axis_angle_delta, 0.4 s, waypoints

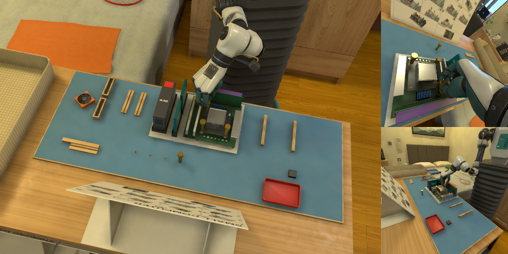R 454 -288 97, 0 0 -100, 60 -80 0, 7, tips 11 36 124, 24 58 125, 7 58 125, -10 43 56, -22 42 51. Base. Camera 1211 -505 1113, -54 12 -83, 15 99 5

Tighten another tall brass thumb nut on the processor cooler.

position: 0.1 0.0 0.1; rotation: 0.49 0.55 -0.67 0.1; gripper: 0.9; thumb: 0.0 -0.2 0.0; index: 0.0 0.2 0.0; middle: 0.0 0.2 0.0; ring: 0.0 -0.1 0.0; little: 0.1 0.0 0.1
base: 0.0 0.0 0.0
